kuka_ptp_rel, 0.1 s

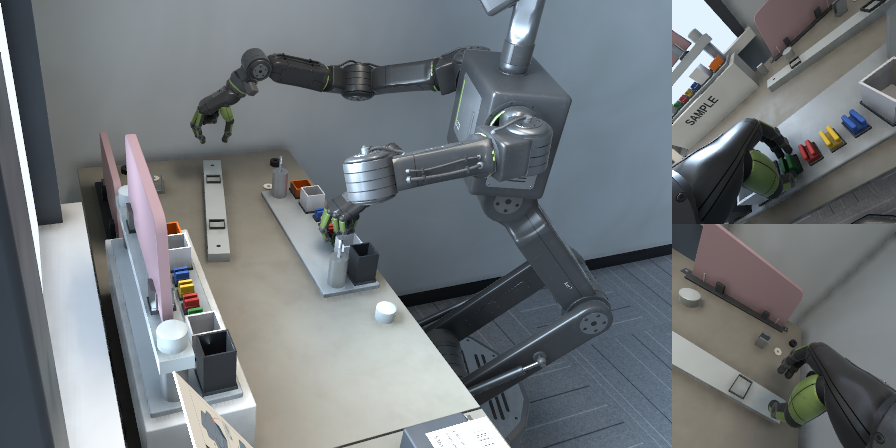R joints 66 27 -49 62 47 -68 15, 687 -222 129, 1 0 -100, 99 15 1, 41, tips 15 19 124, 23 75 126, 7 75 125, -10 40 66, -22 39 59. L joints 83 20 -115 127 41 -100 134, 363 69 37, 1 2 -100, -94 -34 -1, 25, tips 15 -26 124, 24 -66 125, 6 -66 125, -10 -43 56, -22 -42 51. Torso joints 361. Base. Camera 508 1351 879, -9 -84 -53, -99 4 10

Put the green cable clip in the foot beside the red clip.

R: GRIP(40.8)
L: GRIP(33.4)
L: SET_ring({ring_x 0.0, ring_y 0.1, ring_z 1.7})
L: SET_little({little_x 0.5, little_y 0.1, little_z 1.6})
